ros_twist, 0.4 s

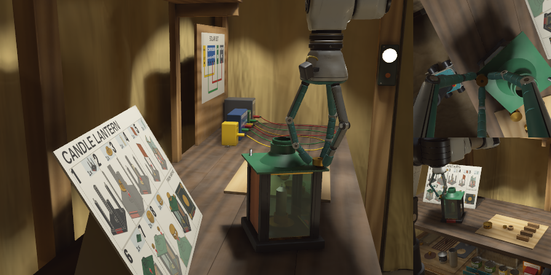R 470 115 185, 0 0 -100, 59 -81 0, 27, tips 0 -20 199, 16 10 199, -18 10 199. Camera 513 933 402, 21 -95 -22, -98 -21 0

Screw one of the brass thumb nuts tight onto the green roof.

twist: {linear: {x: -0.002, y: 0.000, z: 0.002}, angular: {x: 0.00, y: -0.01, z: 2.03}}
gripper: {position: 0.031}
thumb: {thumb_x: 0.000, thumb_y: -0.006, thumb_z: 0.003}
index: {index_x: 0.005, index_y: 0.002, index_z: 0.000}
middle: {middle_x: -0.004, middle_y: 0.002, middle_z: 0.000}
